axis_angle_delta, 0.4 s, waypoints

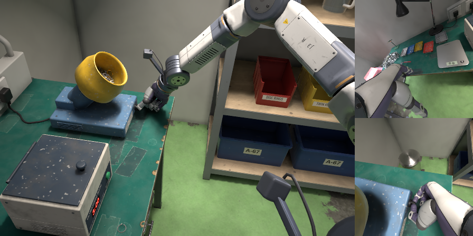R 371 -773 19, 72 5 -70, -44 -74 -51, 0, tips 18 37 105, 19 56 108, 7 45 64, -10 41 57, -22 41 52. L 498 -54 261, 0 0 -100, -100 0 0, 96, tips 15 12 123, 21 -106 124, 4 -106 125, -13 -107 122, -28 -104 102. Base. Camera 583 -15 672, -32 -68 -66, -92 38 6

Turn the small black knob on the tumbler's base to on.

right position: 0.1 0.2 0.0; rotation: 0.12 -0.82 -0.56 0.1; thumb: 0.1 0.6 -0.3; index: 0.2 -0.9 -0.5; middle: 0.0 0.0 0.0; ring: 0.0 0.1 -0.1; little: 0.1 -0.1 0.0
left position: 0.1 0.1 0.0
base: 0.0 0.0 0.0
